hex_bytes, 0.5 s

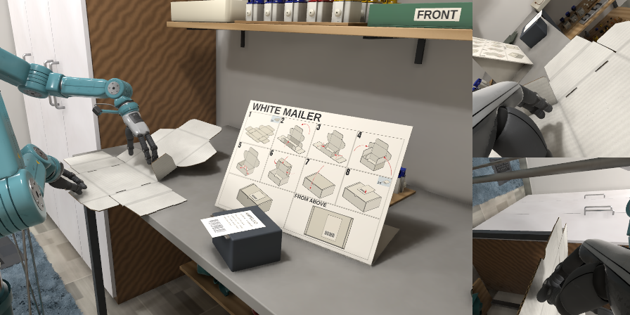R -424 447 980, 52 71 47, -58 -10 81, 0, tips 13 54 117, 20 41 121, 3 51 126. L -298 411 1167, 3 100 4, -73 0 68, 95, tips 15 8 124, 21 -102 125, 4 -103 126. Base. Camera 1269, 1 33 94, 100 -2 0

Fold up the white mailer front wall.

800800800800800800FFD7A56488F48469208AD7ED89F86D8008008008008008000128008008008008008008008008006388D77EE
